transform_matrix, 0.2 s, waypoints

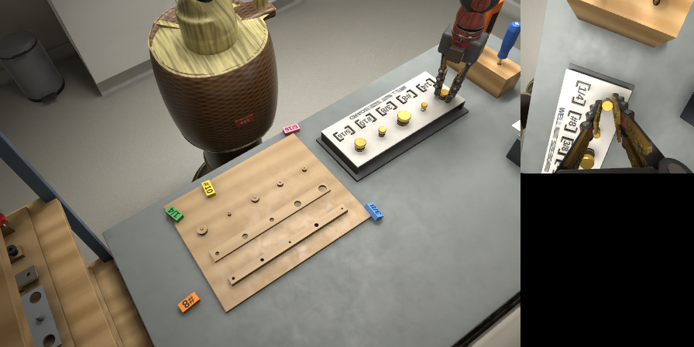R 479 479 72, 0 0 -100, 89 46 0, 21. Base. Camera 1026 -256 891, -55 19 -81, 45 89 -9
matrix: -0.461 0.888 -0.003 0.479 0.888 0.461 -0.003 0.479 -0.001 -0.004 -1.000 0.072; gripper: 0.021
base: 0.000 0.000 0.000

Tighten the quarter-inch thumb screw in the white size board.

matrix: 0.045 0.999 0.000 0.479 0.999 -0.045 -0.009 0.479 -0.009 0.000 -1.000 0.074; gripper: 0.000
